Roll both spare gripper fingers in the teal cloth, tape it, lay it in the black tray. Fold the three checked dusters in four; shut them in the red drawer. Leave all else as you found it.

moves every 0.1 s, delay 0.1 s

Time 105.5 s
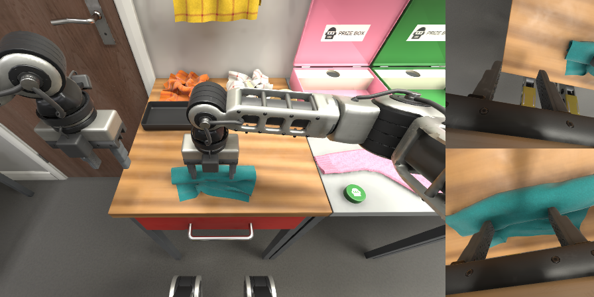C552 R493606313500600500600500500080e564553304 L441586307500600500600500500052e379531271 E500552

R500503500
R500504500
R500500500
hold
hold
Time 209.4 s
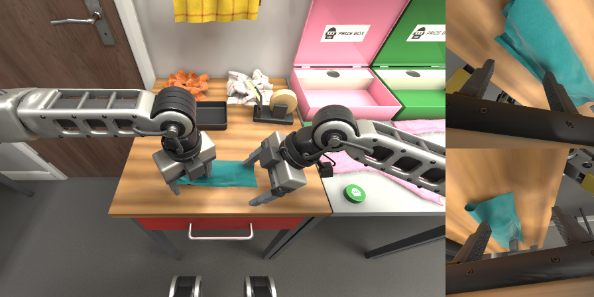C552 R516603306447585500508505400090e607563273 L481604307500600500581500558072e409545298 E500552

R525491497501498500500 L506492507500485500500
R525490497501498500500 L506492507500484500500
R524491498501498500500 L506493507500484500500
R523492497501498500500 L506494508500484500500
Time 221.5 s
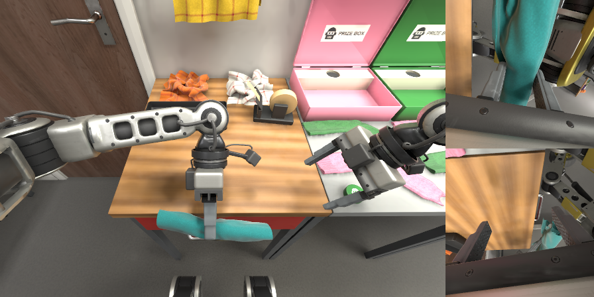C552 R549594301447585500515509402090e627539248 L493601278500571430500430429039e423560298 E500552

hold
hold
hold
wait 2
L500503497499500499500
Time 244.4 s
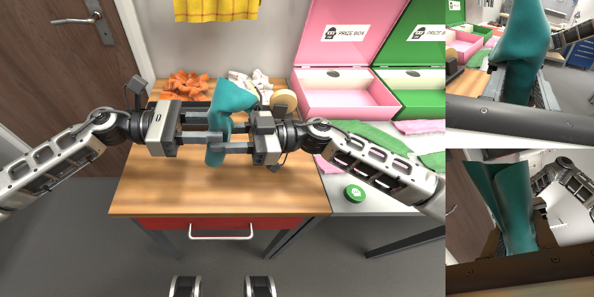C552 R492575317400500496504501400037e600574271 L499568317600501499499500400038e395574266 E500552

R499499501501500500491
L500500501
hold
hold
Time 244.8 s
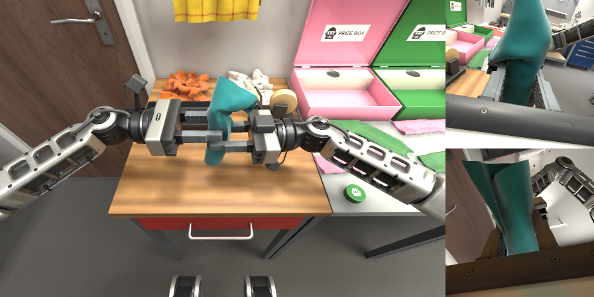C552 R492575318400500495504501400037e600573271 L499568318600501500500500400038e395574266 E500552

R500500501500500500491 L500500499500500500490
L500500499500500500490
R500501500500501500492 L500501500500500500490
R500500500 L500501500500500500490
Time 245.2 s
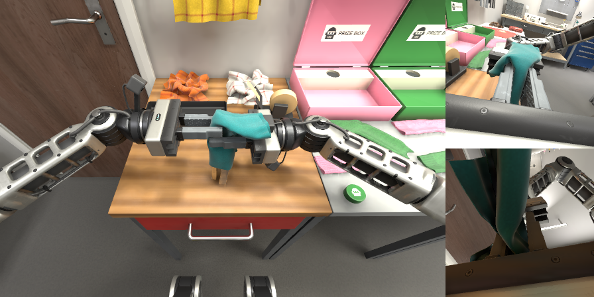C552 R492575318400500495505501400019e600574271 L499568318600501500500500400019e394574265 E500552

R501500500500500500495 L500500500500500500490
L500500500500500500490
R500500500500500500497
L500500500500500500495
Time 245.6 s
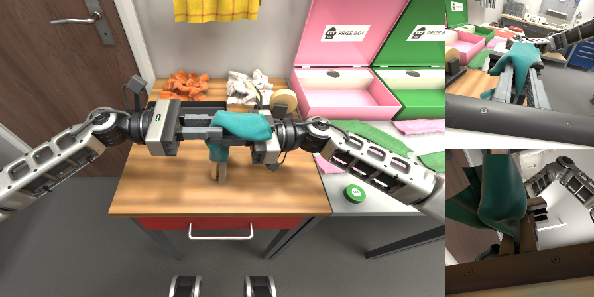C552 R492575318400499496504501400003e600574271 L499568318600501500500500400009e395574265 E500552

hold
hold
hold
hold
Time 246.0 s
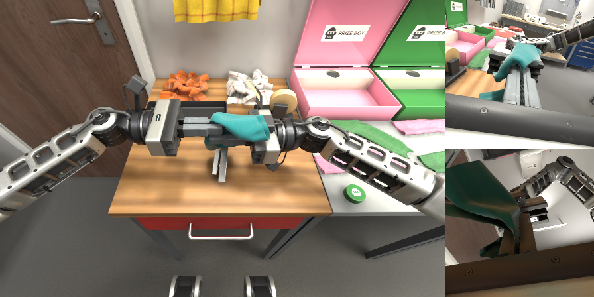C552 R492575318400499496504501400003e600574271 L499568318600501500500500400003e395574265 E500552

hold
R500500500
hold
hold
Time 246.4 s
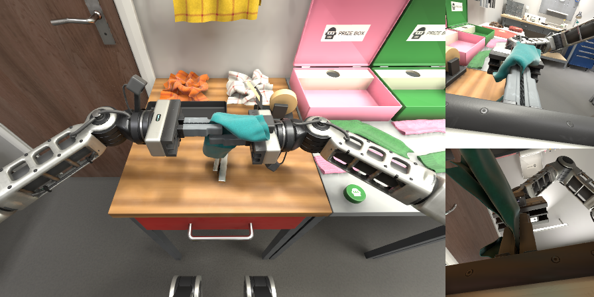C552 R492575318400499496504501400003e600574271 L499568318600501500500500400003e395574265 E500552

hold
hold
hold
hold
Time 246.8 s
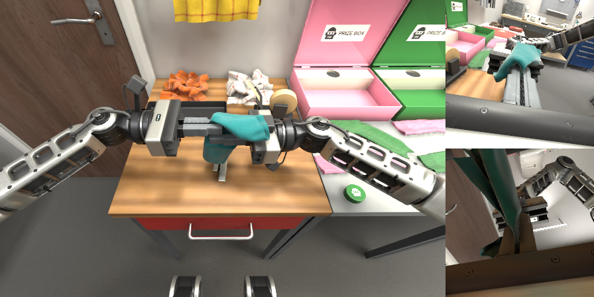C552 R492575318400499496504501400003e600574271 L499568318600501500500500400003e395574265 E500552

hold
hold
hold
hold
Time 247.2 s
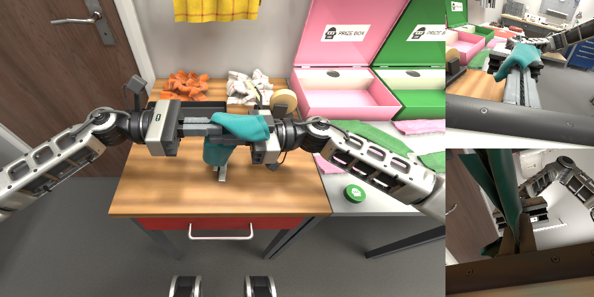C552 R492575318400499496504501400003e600574271 L499568318600501500500500400003e395574265 E500552

hold
hold
hold
hold
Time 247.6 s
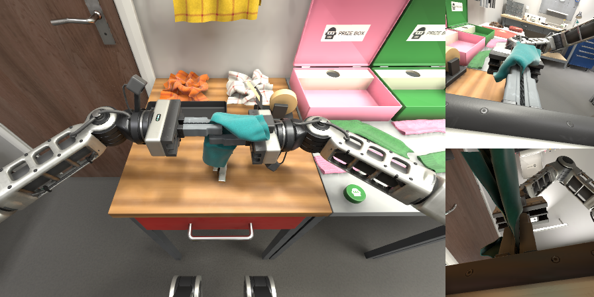C552 R492575318400499496504501400003e600574271 L499568318600501500500500400003e395574265 E500552

R500500500500500500540
R500500500500500500540
R500500500500500500527
hold
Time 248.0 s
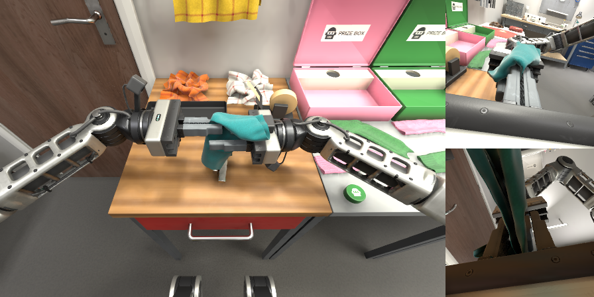C552 R492575318400499496504501400043e600574271 L499568318600501500500500400002e395574265 E500552

hold
hold
hold
hold
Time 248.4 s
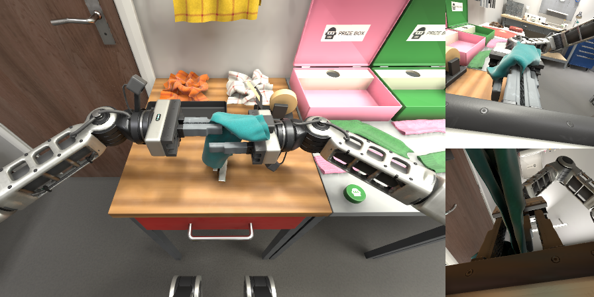C552 R492575318400499496504501400044e600574271 L499568318600501500500500400002e395574265 E500552

R508499500 L500497500
R515498501499501499500 L499494500
R518497501499502499500 L498493500
R518497500 L498492500
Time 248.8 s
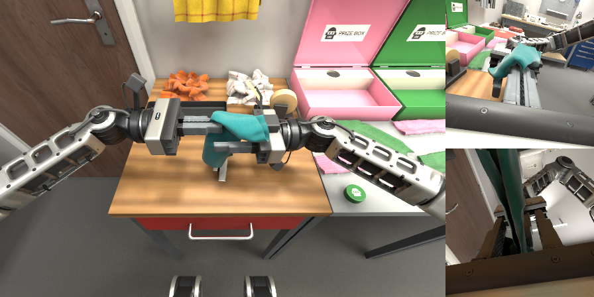C552 R495575318400500497503501400044e602572270 L499567318600501500500500400002e394574266 E500552

R517496500500501500500 L498491500
R516495500499501500500 L498489500500500499500
R513494500499501500500 L498484500
R511492500 L499479500
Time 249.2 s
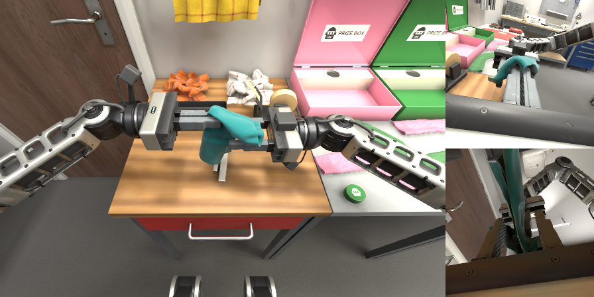C552 R503573318400501499501500400044e607569266 L498563318600500500500500400002e393572266 E500552

R508491500 L499475500
R507490500 L498474500
R507490500 L498473500
R507490500 L499472500
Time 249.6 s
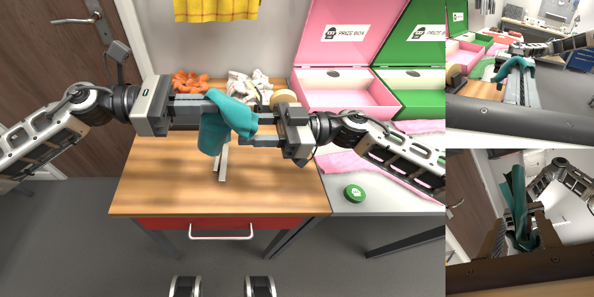C552 R507569318400500499501500400044e610567265 L497553318600500500500500400002e391568269 E500552

R507490500 L499472500
R507491500 L498475500
R504494500 L499485500
hold
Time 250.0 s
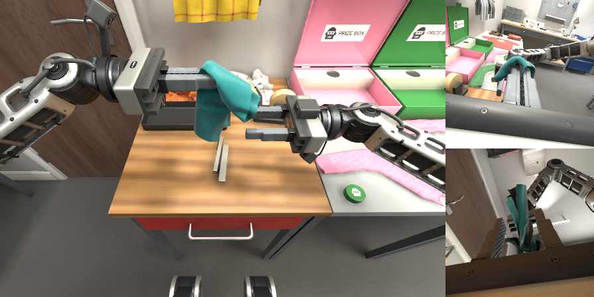C552 R510565318400500499501500400044e612564264 L496541318600500501501500400002e390562272 E500552

R500500500
L500500500
hold
hold
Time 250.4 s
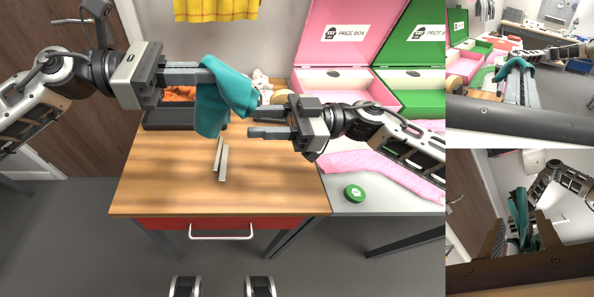C552 R510565318400500499501500400044e612564264 L496540318600500500500500400002e390562273 E500552

hold
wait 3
R497501502500500500482
R495503504
R494504506
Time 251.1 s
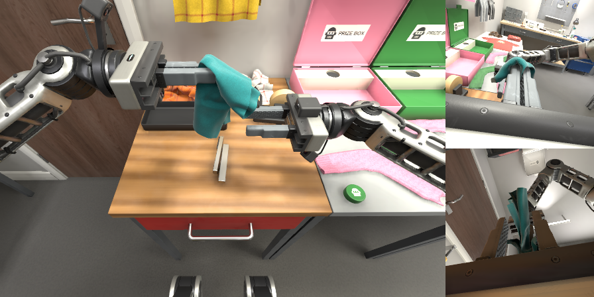C552 R509565318400500499501500400026e612564264 L496540318600500500500500400002e390562273 E500552

R494504505
R493503504
R493503504501501500500
R491502503
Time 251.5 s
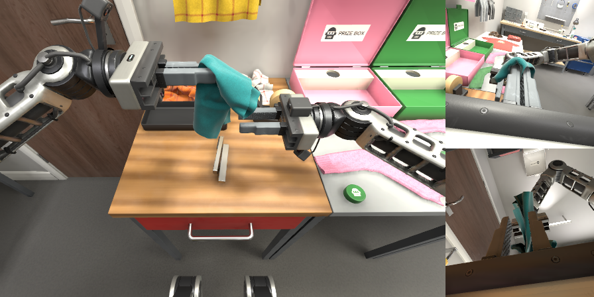C552 R506566321400500499501500400026e609566267 L496540318600500500500500400002e390562273 E500552

R490501501
R490501500
R489501500
R489500500
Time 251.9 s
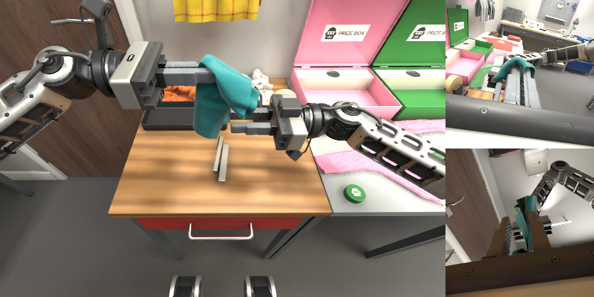C552 R501567321400500500500500400026e606568269 L496540318600500500500500400002e390562273 E500552

R490500500
R494500500
R498500500
hold
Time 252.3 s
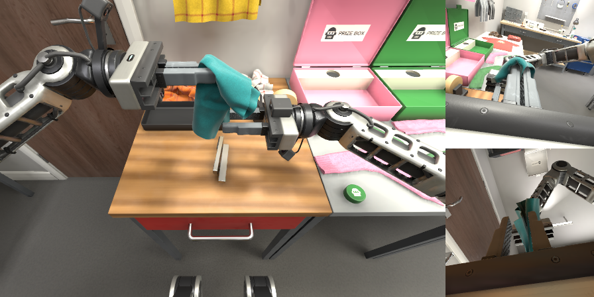C552 R499567321400500500500500400026e605568271 L496540318600500500500500400002e390562273 E500552

R500500500
hold
R500500500500500500474
hold
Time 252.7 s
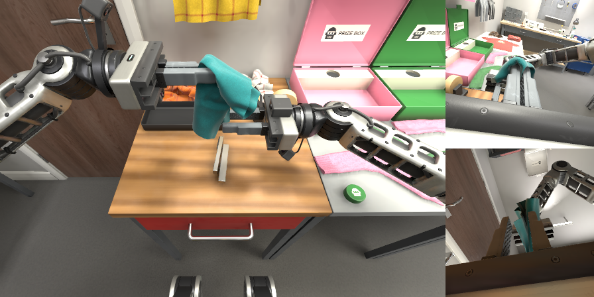C552 R499567321400500500500500400026e605568271 L496540318600500500500500400002e390562273 E500552

hold
hold
hold
hold
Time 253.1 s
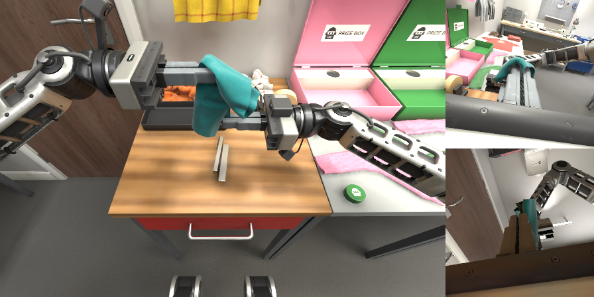C552 R499567321400500500500501400002e605568271 L496540318600500500500500400002e390562273 E500552

hold
hold
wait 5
R501488500500500496500 L494497500
R503476500499500491500 L489495500
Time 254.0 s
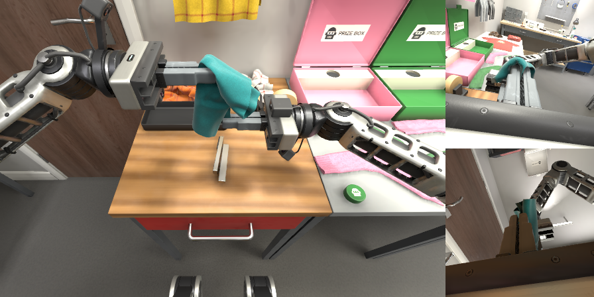C552 R499567321400501500500500400002e605568271 L496539318600500500500500400002e390562273 E500552

R503471500499500488500 L486494499
R503471500500499488500 L486494500
R504471500500499488500 L487495500
R504472500500500488500 L488496500500500501500
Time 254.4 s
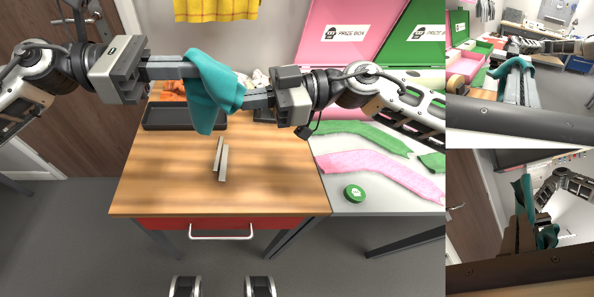C552 R500554321402518499501500400002e610554276 L490537318600500500500500400002e387560270 E500552

R503473500501500487500 L489499500500500504500
R503474501501499486500 L489502500500500506500
R502475500501499485500 L489505500500500507500
R502475500501499485500 L490506500500500508500
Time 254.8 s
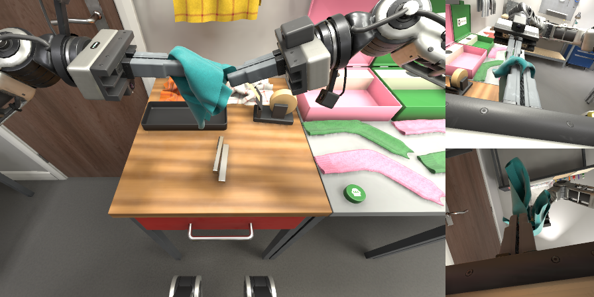C552 R502543321407537499501501400002e611540281 L485537318600506500500500400002e384557268 E500552

R503475500502499484500 L491506500500500508500
R503477500502500485500 L491505501500500507500
R502485500501500491500 L494504500500500505500
hold
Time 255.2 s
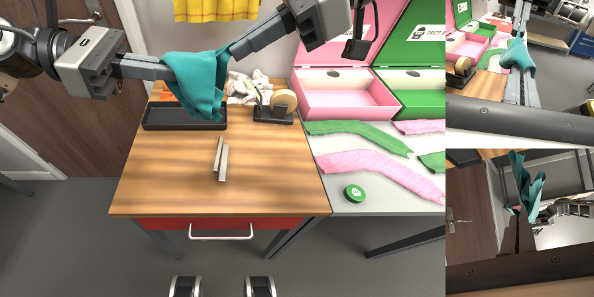C552 R502533321418557500502503400002e607526287 L482539318599516500500500400003e382553267 E500552

hold
hold
R507495501501500499500 L488502500498500503540
R514492501501499497500 L478504500497500507540
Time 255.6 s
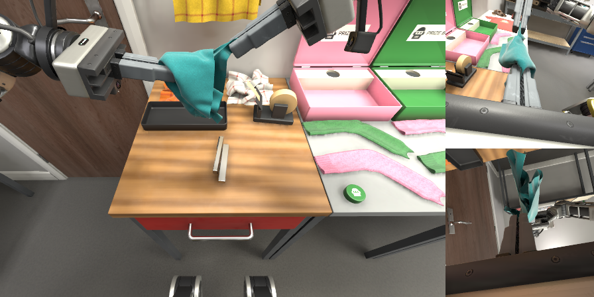C552 R503532321419558499503503400002e606524288 L481539318598518500500500400003e381552267 E500552

R518490501501499496500 L473505500497499508540
R516493501501499495500 L475504500496499508532
R515492501501499495500 L475504500496499508500
R514493501501499495500 L476504501496499507500
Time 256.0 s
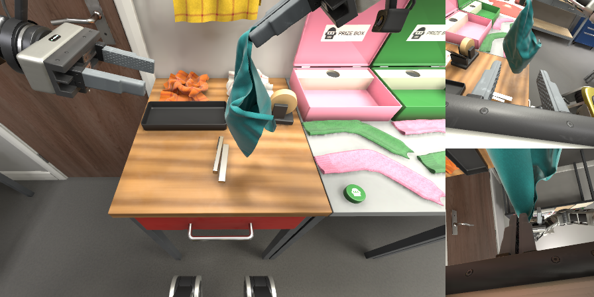C552 R510528322423563500504504400002e608522286 L470541318596529500502494400068e377547262 E500552

R509496500 L485503500498500505500
hold
L500500500500500500500
hold
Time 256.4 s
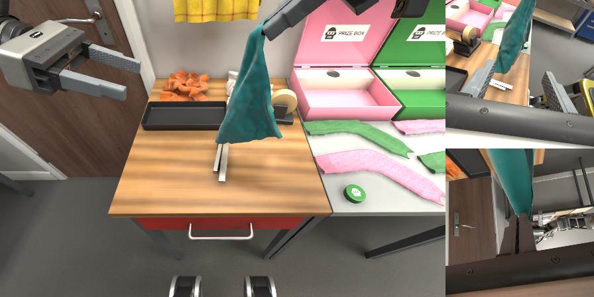C552 R513527322425566500505505400002e609520285 L465542318594535500503492400070e375544260 E500552

hold
R500500500
hold
hold
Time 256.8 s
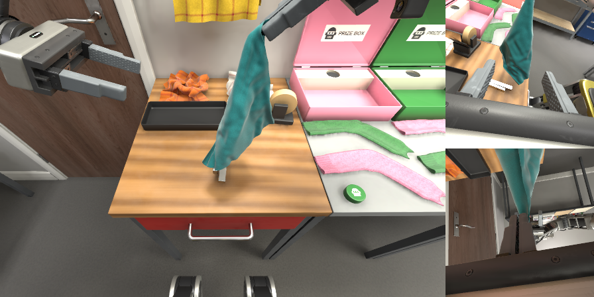C552 R513527322425566499505505400002e609520285 L465542318594534500503492400070e375544260 E500552

hold
hold
hold
hold
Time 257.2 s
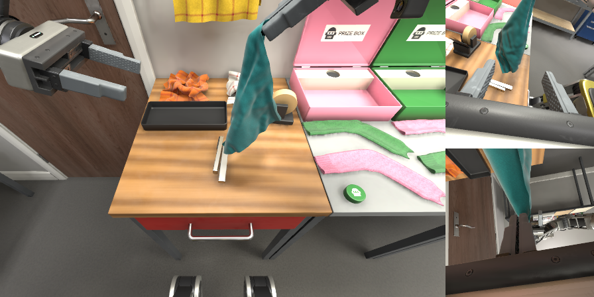C552 R513527322425566499505505400002e609520285 L465542318594534500503492400070e375544260 E500552

hold
hold
hold
hold
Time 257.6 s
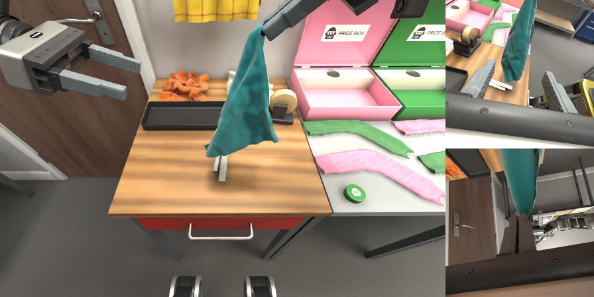C552 R513527322425566499505505400002e609520285 L465542318594534500503492400070e375544260 E500552

hold
hold
hold
hold
